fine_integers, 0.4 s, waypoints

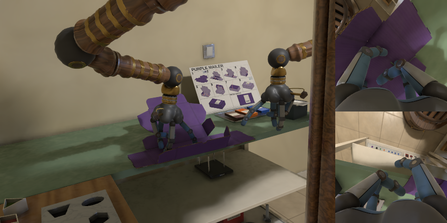R 502 -306 899, 1 1 -100, 48 87 1, 86, tips 0 34 122, 27 0 179, 0 140 161, -27 0 179. L 613 179 878, 2 21 -98, 6 98 21, 86, tips 0 -35 122, 28 0 179, -1 -140 160, -28 0 179. Base. Camera -369 563 1299, 89 -38 -25, -41 -91 -9
50218,-30551,89877,7833,30316,138,8639,0,3405,12162,2735,2,17896,-20,14004,16052,-2736,3,17897,61255,17877,87837,918,31118,3349,8584,0,-3481,12174,2754,0,17894,-73,-14025,16031,-2755,3,17895,0,0,0

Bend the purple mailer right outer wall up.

43354,-32320,84100,10863,28599,2786,8745,0,3347,12092,2707,1,17855,-11,14013,16047,-2707,3,17855,61293,18146,87374,910,31031,4157,7159,0,-3470,12182,2770,-1,17871,130,-13287,16512,-2770,2,17871,-4,23,0
